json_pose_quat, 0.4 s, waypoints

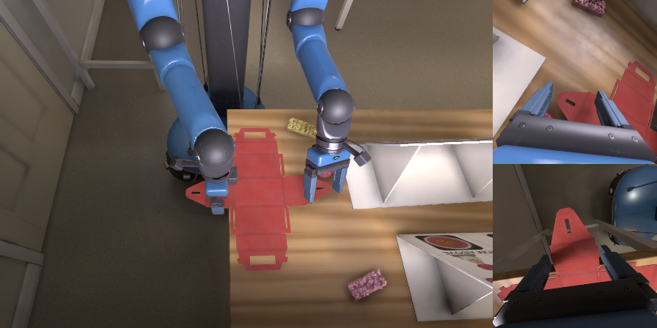R 541 -8 10, 0 0 -100, -100 -3 0, 94. L 545 259 31, 57 5 -82, 36 -91 20, 80. Base. Camera 819 20 746, -44 6 -90, 1 100 6
{"right": {"position": [0.541, -0.008, 0.010], "rotation": [0.002, -0.718, 0.696, 0.000], "gripper": 0.094}, "left": {"position": [0.545, 0.259, 0.031], "rotation": [0.040, 0.931, 0.208, 0.296], "gripper": 0.080}, "base": [0.000, 0.000, 0.000]}

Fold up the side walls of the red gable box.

{"right": {"rotation": [0.003, -0.718, 0.696, 0.000], "gripper": 0.070}}
